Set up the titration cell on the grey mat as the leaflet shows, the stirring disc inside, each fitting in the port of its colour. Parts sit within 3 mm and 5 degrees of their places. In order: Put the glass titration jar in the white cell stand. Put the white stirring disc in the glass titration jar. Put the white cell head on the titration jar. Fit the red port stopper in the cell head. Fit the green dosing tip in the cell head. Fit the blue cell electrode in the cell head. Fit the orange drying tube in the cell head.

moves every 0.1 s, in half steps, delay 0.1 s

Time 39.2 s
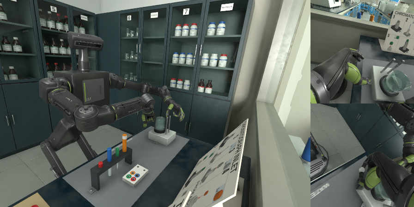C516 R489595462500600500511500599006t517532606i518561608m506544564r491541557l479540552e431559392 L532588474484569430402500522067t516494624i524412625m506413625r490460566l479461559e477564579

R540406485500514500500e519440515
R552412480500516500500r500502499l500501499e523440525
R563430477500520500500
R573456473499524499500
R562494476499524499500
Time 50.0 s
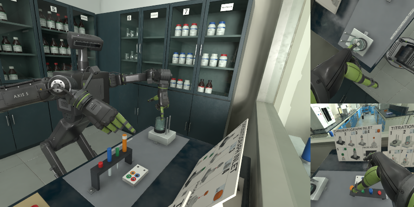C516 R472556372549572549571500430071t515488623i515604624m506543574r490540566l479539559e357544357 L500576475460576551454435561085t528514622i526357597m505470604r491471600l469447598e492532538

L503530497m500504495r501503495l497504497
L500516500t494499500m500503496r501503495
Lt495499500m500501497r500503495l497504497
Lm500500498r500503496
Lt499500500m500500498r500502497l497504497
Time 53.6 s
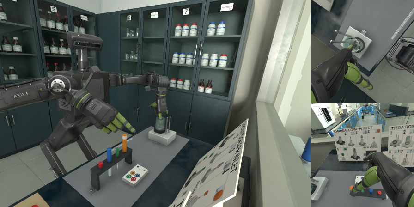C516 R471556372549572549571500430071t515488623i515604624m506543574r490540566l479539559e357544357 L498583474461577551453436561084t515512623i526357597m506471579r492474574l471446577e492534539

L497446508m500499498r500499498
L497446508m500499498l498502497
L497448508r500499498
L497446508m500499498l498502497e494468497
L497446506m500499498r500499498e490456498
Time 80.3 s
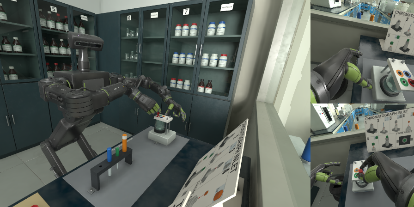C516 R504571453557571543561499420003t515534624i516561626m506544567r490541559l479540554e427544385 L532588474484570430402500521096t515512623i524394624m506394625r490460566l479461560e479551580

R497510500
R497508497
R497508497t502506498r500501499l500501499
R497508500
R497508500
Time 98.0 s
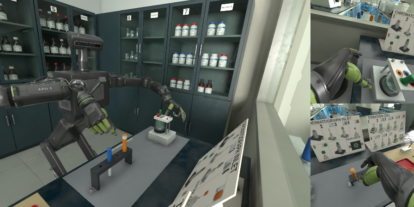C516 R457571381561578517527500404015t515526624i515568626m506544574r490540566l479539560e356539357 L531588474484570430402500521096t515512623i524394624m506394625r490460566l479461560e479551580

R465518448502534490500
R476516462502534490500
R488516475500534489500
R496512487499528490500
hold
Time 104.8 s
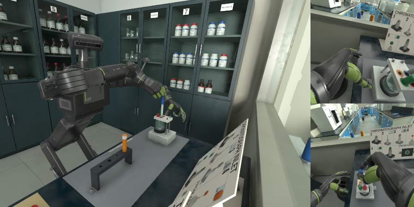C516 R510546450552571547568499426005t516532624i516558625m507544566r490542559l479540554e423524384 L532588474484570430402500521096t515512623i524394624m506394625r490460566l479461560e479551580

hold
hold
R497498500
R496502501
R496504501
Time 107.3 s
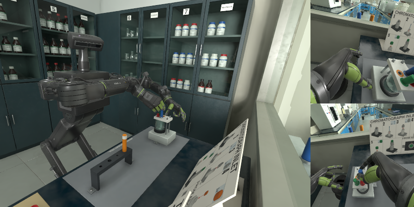C516 R510565450552571547568499426004t516532625i516558625m507544566r490542559l479540554e424535382 L532588474484570430402500521096t515512623i524394624m506394625r490460566l479461560e479551580

R496498498
hold
Rt500505499i501495499
R499498499t500502500i500498500
Rt500499500i500501500
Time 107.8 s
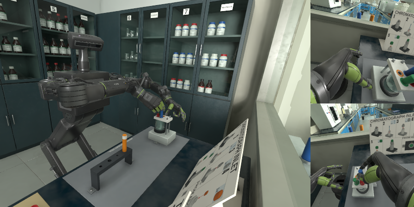C516 R510566450552571547568499426005t516532625i516559626m507544566r490542559l479540554e424535382 L532588474484570430402500521096t515512623i524394624m506394625r490460566l479461560e479551580

Rt500497500i499503500
Rt500495500i499505500
Rt500494500i499507500m500499503r500499503l500500502
Rt500497500m500500505r500499505
Rm500500505
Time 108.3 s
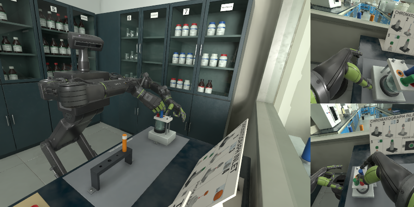C516 R510566450552571547568499426013t515526625i515565626m507543568r490541560l479540555e424535382 L532588474484570430402500521096t515512623i524394624m506394625r490460566l479461560e479551580

Rt500501500m500500505r500500504l500500502
Rm500500502
Rm500500502r500500502l500500502
hold
Rm500500502l500500501
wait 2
R475496488t500498500i500502500l501499501
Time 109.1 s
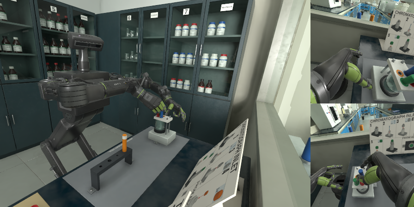C516 R510566450552571547568499426014t516526625i515567626m507543574r490540566l478540558e424535382 L532588474484570430402500521096t515512623i524394624m506394625r490460566l479461560e479551580

R452494474e467496467
R432492459500504500500e452488457
R423492449500508500500
R419492444500510500500l500500501
R422492442500512500500
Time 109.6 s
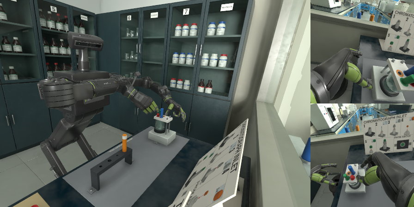C516 R495564440554571545565499424017t515525625i515569626m507543575r490540566l479539559e411534371 L531588474484570430402500522096t515512623i524394624m506394625r490460566l479461560e479551580

R425492433500516500500e428496457
R429494429501516501500e422498460
R432496426501516501500e415504461
R437498422500516500500e409504466
R444498418500516500500
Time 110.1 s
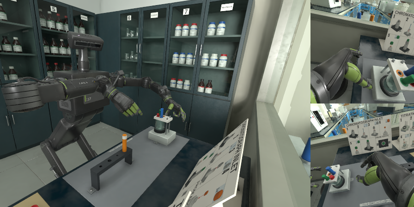C516 R476563421560570538553500415017t515525625i515569626m507543575r490540566l478539560e388534360 L532588474484570430402500522096t515512623i524394624m506394625r490460566l479461560e479551580

R448500414500516503500
R457504412500514503500
R464506411500514500500
R473512411500512500500
R482518419500508500500
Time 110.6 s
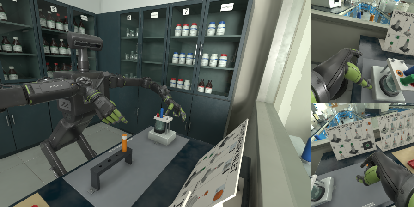C516 R464564397565571529541500409017t515525625i515569626m507543575r490540566l478539560e363539357 L531588474484570430402500521096t515512623i524394624m506394625r490460566l479461560e479551580

R493526439
R502528463
R502518485
hold
hold
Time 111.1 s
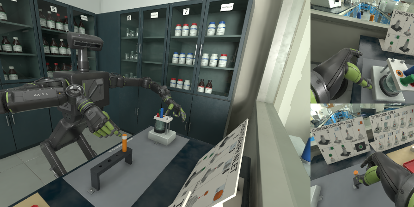C516 R464571385565571527538500408017t515525625i515569626m507543575r490540566l478539560e356542357 L532588474484570430402500521096t515512623i524394624m506394625r490460566l479461560e479551580

hold
hold
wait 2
R500496503
hold
hold
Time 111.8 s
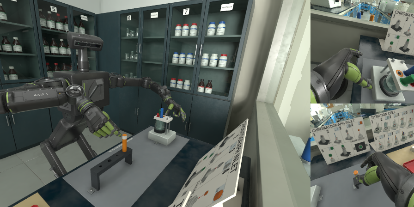C516 R464570385565571527538500408017t515525625i515569626m507543575r490540566l478539560e356542357 L531588474484570430402500521096t515512623i524394624m506394625r490460566l479461560e479551580

hold
R510510505e516494499
R521522511
R525526512
R521526511
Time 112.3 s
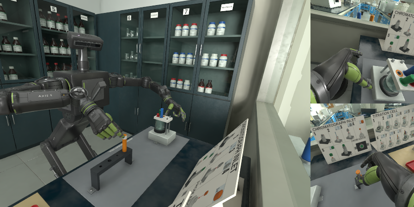C516 R468575387565571527539500408017t515525625i515569626m507543575r490540566l478539560e361542357 L532588474484570430402500521096t515512623i524394624m506394625r490460566l479461560e479550580

R511514506
hold
hold
hold
hold
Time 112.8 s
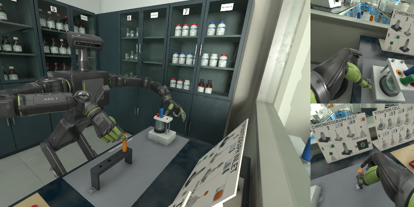C516 R469576387565571527538500408017t515525625i515569626m507543575r490540566l478539560e363543357 L531588474485570430402500521096t515512623i524394624m506394625r490460566l479461560e479550580

hold
Rt500507500i500494500
hold
Ri500494500
Rt500506500i501493500
Rt500506500i501494500
Rt499502499i500497499
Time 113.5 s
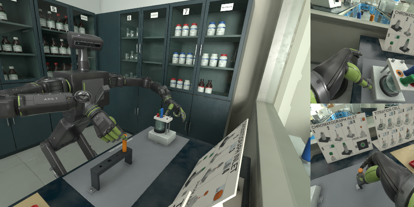C516 R469576387565571527538500408006t516532625i516562626m507543575r490540566l478539560e363543357 L531588474484570430402500521096t515512623i524394624m506394625r490460566l479461560e479550580

Rt500505498i501494498m500500499r500500499l501500499
R499498501t500507497i501493497m500500497r500500497l501500497
Rt501508498i501493498
Rm500500497r500500497
Rm500500497r500500497l500500498
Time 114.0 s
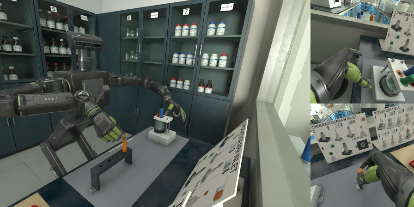C516 R469576387565571527538500408005t515532625i516561626m507543572r490540563l479539557e364543357 L531588474484570430402500521096t515512623i524394624m506394625r490460566l479461560e479550580

hold
Rm500500497r500501498l500500498
R499482501
R499456501m500500497r500501498l500501498
R496428504
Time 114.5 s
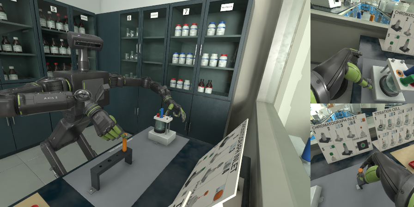C516 R469570387565571527538500408005t515533625i516561626m507544567r490541560l478540554e364541357 L531588474484570430402500521096t515512623i524394624m506394625r490460566l479461560e479550580

R495410510
R495402518e513460502
R495402527
R493404539
R491408549
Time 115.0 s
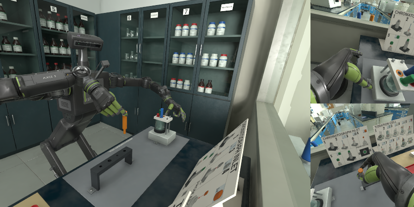C516 R468547393565571527538500408005t515533625i516561626m507544567r490541559l478541553e368531358 L531588474484570430402500521096t515512623i524394624m506394625r490460566l479461560e479551580

R492414556500498500500
R494418565500494500500e543444517
R498424572500492500500e546440523
R504432578499490499500
R509440584499488499500
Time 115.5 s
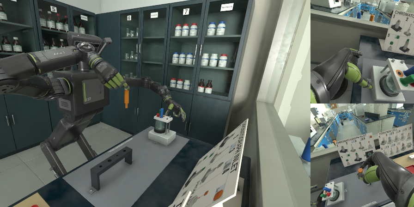C516 R468526412564571531543500410005t515533625i516561626m507544567r490541559l478541553e381517363 L531588474484570430402500521096t515512623i524394624m506394625r490460566l479461560e479551580

R516448586500486500500
R528458586500484500500
R540468585500484500500e562462544
R553482582501484499500e563472545
R563494575501484499500e565486544
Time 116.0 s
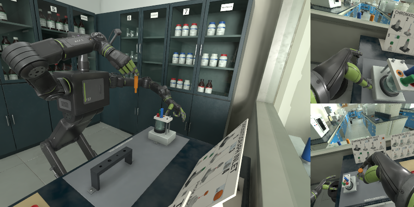C516 R479516438558571540557500418005t515533625i516561626m507544567r490541559l478541553e399505375 L532588474484570430402500521096t515512623i524394624m506394625r490460566l479461560e479551580

R571510565500484500500e566500540
R577522554499484499500e564512537
R579536544500486497500e558524531
R578550534501488499500e554532526
R571560527501492499500
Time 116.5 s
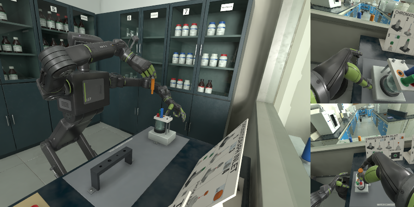C516 R499524451552571547567500425005t515533625i516561626m507544567r490541559l478541553e415509385 L532588474484570430402500521096t515512623i524394624m506394625r490460566l479461560e479551580

R563570518
R552582512
R538586509e529544508
R522580504e520542501
R511568500e513538496
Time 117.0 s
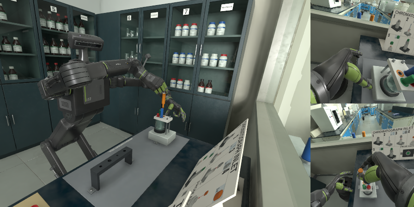C516 R512545455552571548568500426005t515533625i516561626m507544567r490541559l478541553e425520388 L532588474484570430402500521096t515512623i524394624m506394625r490460566l479461560e479551580

R503546500e509526498
R497520500e503508500
Rt502507498e500502500
hold
hold
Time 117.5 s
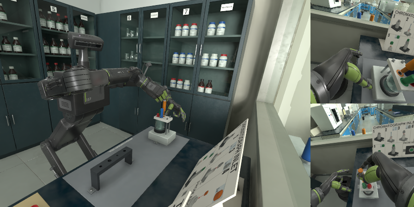C516 R513552455552571548568500426005t516533625i516561626m507544567r490541559l478541553e426523388 L532588474484570430402500521096t515512623i524394624m506394625r490460566l479461560e479551580

hold
hold
R496498496
hold
hold
hold
